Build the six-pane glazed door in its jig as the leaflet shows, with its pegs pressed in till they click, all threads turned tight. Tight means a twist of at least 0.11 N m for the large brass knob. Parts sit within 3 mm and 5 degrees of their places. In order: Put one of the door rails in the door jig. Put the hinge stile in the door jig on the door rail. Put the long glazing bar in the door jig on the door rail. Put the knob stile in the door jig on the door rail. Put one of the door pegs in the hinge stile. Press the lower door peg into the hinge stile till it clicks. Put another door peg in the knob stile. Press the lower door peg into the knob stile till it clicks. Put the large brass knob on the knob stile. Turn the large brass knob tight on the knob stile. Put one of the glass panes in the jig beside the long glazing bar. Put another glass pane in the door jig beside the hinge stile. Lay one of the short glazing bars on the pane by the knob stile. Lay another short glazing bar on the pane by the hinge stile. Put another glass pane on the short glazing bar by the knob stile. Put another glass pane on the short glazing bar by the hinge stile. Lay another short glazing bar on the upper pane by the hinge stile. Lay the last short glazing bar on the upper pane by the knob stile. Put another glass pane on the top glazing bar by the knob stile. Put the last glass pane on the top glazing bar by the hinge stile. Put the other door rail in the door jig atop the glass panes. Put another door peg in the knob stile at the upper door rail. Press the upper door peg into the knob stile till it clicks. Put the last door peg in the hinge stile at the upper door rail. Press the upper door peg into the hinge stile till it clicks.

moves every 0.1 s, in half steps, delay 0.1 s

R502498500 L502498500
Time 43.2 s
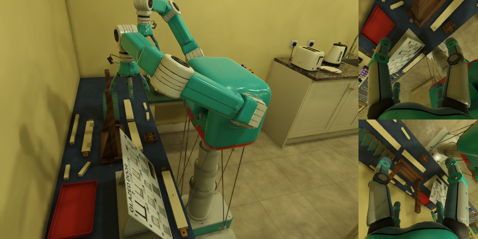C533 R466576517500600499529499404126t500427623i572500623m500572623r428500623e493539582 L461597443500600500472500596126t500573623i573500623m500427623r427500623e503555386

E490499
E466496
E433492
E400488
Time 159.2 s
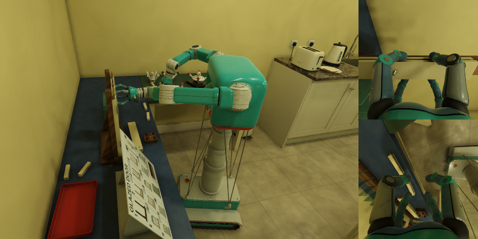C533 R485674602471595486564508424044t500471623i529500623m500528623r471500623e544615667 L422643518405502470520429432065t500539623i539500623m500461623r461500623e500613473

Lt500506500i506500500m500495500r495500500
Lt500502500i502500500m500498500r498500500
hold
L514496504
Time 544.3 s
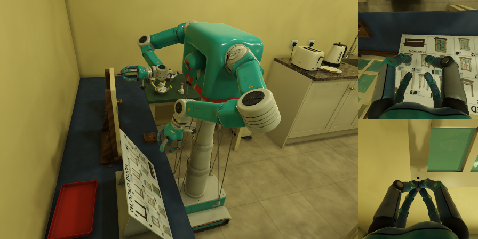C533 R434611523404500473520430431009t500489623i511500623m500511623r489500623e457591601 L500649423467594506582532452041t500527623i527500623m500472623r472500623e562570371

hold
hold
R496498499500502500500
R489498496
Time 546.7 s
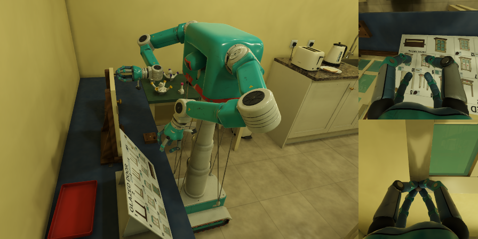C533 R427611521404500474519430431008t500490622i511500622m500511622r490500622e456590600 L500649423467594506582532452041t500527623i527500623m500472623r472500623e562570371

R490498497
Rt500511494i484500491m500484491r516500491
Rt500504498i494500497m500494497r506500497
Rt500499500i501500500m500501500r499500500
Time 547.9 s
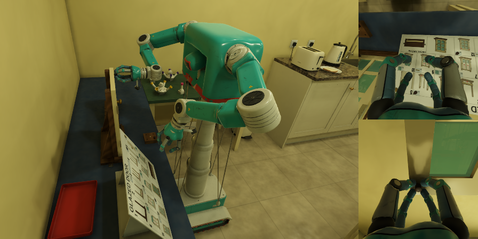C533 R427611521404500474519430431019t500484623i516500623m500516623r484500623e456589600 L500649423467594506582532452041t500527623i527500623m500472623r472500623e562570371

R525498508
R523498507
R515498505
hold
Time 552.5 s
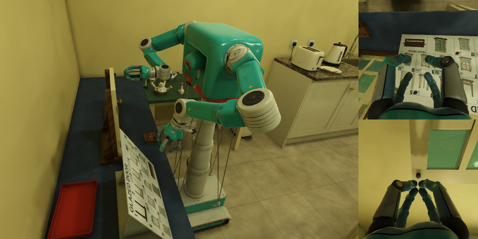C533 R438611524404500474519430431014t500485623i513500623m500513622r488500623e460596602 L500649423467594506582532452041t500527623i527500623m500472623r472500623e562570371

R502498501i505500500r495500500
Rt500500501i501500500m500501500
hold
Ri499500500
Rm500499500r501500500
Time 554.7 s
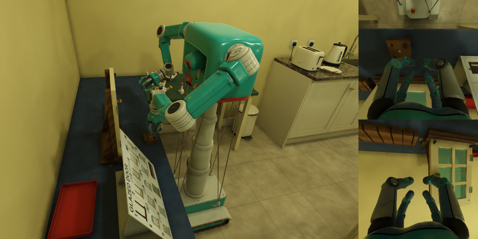C533 R454649565425543450511434426030t500478623i522500623m500522623r478500623e485579646 L479679492494600502588507453022t500518623i518500623m500482623r482500623e511610426

R510502509 L489542549499502489500
R504498501500498500500 L495534524498502493500
L498518506499500497500
L499504502
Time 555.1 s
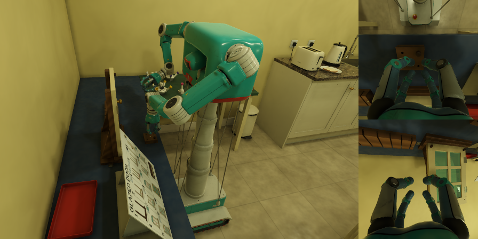C533 R455649566427544449511433426030t500478623i522500623m500522623r478500623e486578647 L477687498500600501588500452022t500518623i518500623m500482623r482500623e510613436

Le496496499
hold
hold
hold
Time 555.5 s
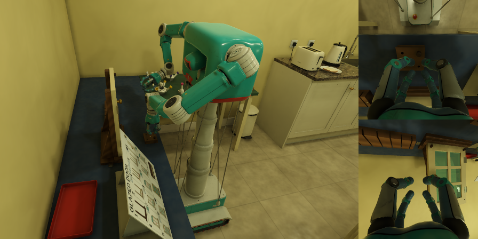C533 R455649566426544449512433426030t500478623i522500623m500522623r478500623e486578647 L477687499500600501588501452022t500518623i518500623m500482623r482500623e510612437

L510508501
L518520503501500498500
L516530503
L510534501
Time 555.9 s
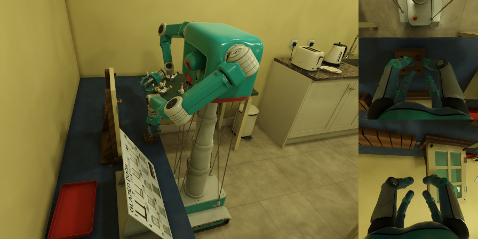C533 R455649566426544449512433426030t500478623i522500623m500522623r478500623e486578647 L480691499501600501588500452022t500518623i518500623m500482623r482500623e511614438

L506532502
L502524501
L502514501
hold
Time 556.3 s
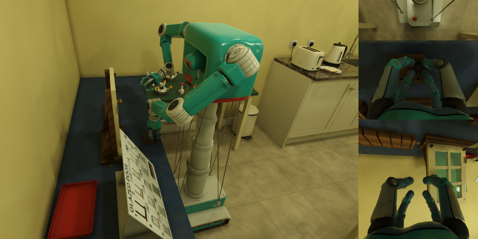C533 R455649566426544449512433426030t500478623i522500623m500522623r478500623e486578647 L480697499501600502588500452022t500518623i518500623m500482623r482500623e513617440

hold
Lt500496500i497500500m500504500r504500500
Lt500495500i496500500m500505500r505500500
Lt500495500i496500500
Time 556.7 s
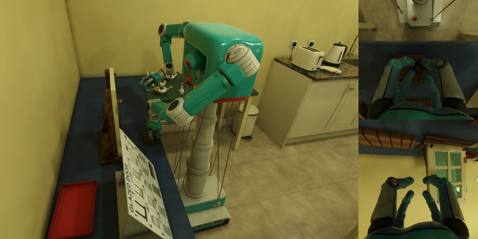C533 R455649566426544449512433426030t500478623i522500623m500522623r478500623e486578647 L480697499501600502588500452018t500515623i517500623m500484623r484500623e513617440

Lt500495500i495500500m500505500r505500500
Lt500495500i495500500m500505500r505500500
Lt500495500i495500500m500505500r505500500
Lt500500499i495500500m500500499r501500500
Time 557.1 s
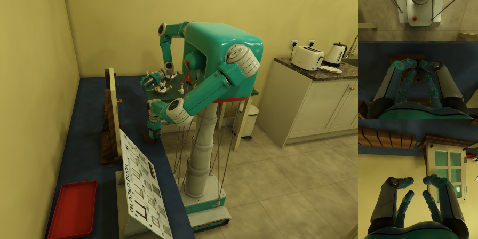C533 R455649566426544449512433426030t500478623i522500623m500522623r478500623e486578647 L480697499501600502588500452010t500511624i513500624m500487624r488500624e513617440

L500498500t500496498i496500498m500506497r505500497
Lt500493496i491500495m500511494r510500494
Lt500491495i489500493m500513493r513500493
L502494501t500493496i491500495m500510495r510500495
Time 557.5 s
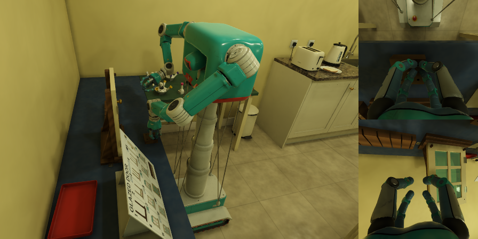C533 R455649566426544449512433426030t500478623i522500623m500522623r478500623e486578647 L480697499501600501588500452009t500511623i512500623m500488623r489500623e513617440

L502480501
L500466500
L500460500
L500460500
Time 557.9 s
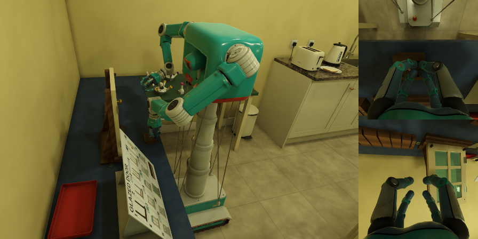C533 R455649566426544449512433426030t500478623i522500623m500522623r478500623e486578647 L480693499501600501588500452009t500511623i511500623m500488623r489500623e512616439

L500474500
L500490500
hold
hold
B499500500
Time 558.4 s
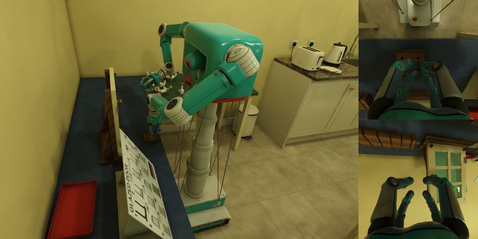C533 R455649566426544449512433426030t500478623i522500623m500522623r478500623e486578647 L480688499501600501588500452009t500511623i511500623m500488623r489500623e511614437

B491500500
R502498501 B478500500
B469500500
L510494503 B472500500
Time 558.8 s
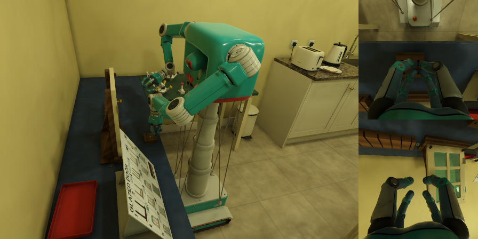C533 R460650568427544449511433426030t500478623i522500623m500522623r478500623e494578649 L486689501501600502588500452009t500511623i511500623m500488623r489500623e519614439

B484500500
hold
hold
hold
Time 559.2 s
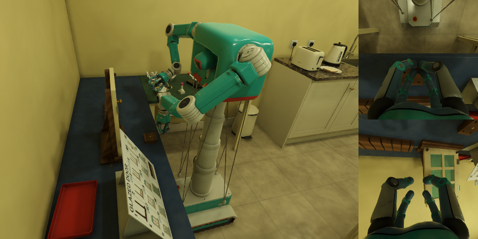C533 R466650570426544449511433426030t500478623i522500623m500522623r478500623e497578650 L491689503501600502588500452009t500511623i511500623m500488623r489500623e523614440

hold
hold
hold
L494492494501502504500
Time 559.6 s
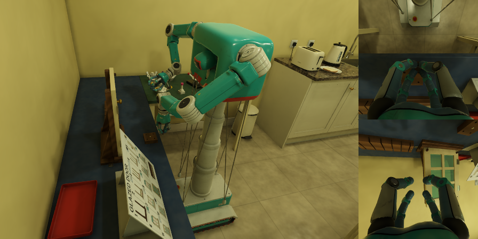C533 R467649570426544448512433426030t500478623i522500623m500522623r478500623e497578650 L492688503501600501588500452009t500511623i511500623m500488623r489500623e523614440

L493480489500502508500
L488470484499504518500
L481464480500506527500
L475452471500506534500
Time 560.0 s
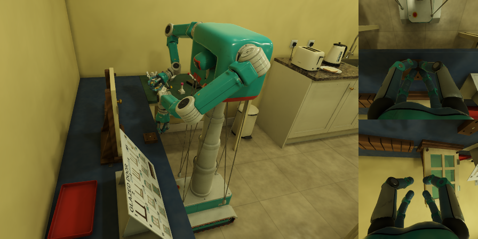C533 R467649570426544448512433426030t500478623i522500623m500522623r478500623e497578650 L489684500491600501586509450009t500511623i511500623m500488623r489500623e522612434

L469440463499506537500
L464430460497506537500
L459424458497504537500
L455418455496502539500
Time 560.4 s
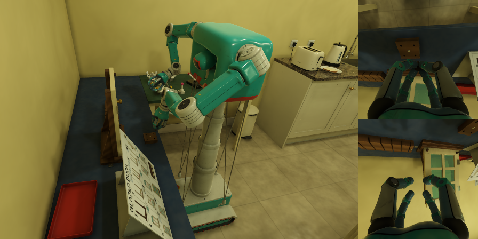C533 R467649570426544448512433426030t500478623i522500623m500522623r478500623e497578650 L482671492465594501578530446009t500511623i511500623m500488623r489500623e522605423

L458416454496500539500e501462450
L460414454496498539500e500460454
L460414454495498538500
L463414457495498536500
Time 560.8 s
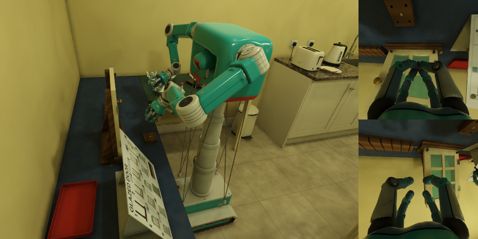C533 R467649570426544449512433426030t500478623i522500623m500522623r478500623e497578650 L472653482439580499567550445009t500511623i511500623m500488623r489500623e522597413

L464412460495496538500
L469416465493494537500
L472418468491494537500e499472483
L475422471491494537500e497474489
